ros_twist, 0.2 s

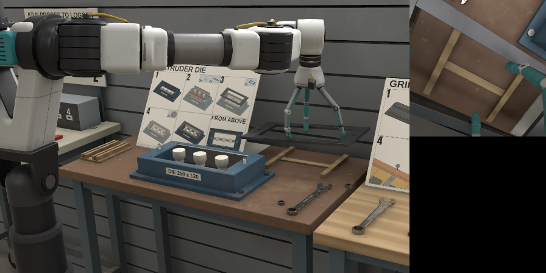R 656 -448 952, 1 6 -100, 12 99 6, 140, tips 0 -112 190, 52 27 205, -52 26 205. Base. Camera -872 -963 1467, 83 47 -30, 47 -88 -6

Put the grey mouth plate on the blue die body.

twist: {linear: {x: -0.191, y: 0.021, z: 0.009}, angular: {x: 0.00, y: 0.00, z: 0.00}}
gripper: {position: 0.175}
thumb: {thumb_x: 0.000, thumb_y: 0.007, thumb_z: 0.005}
index: {index_x: 0.000, index_y: 0.002, index_z: 0.005}
middle: {middle_x: 0.005, middle_y: 0.001, middle_z: 0.005}
cmd_vel: {linear: {x: 0.000, y: 0.000}, angular: {z: 0.00}}
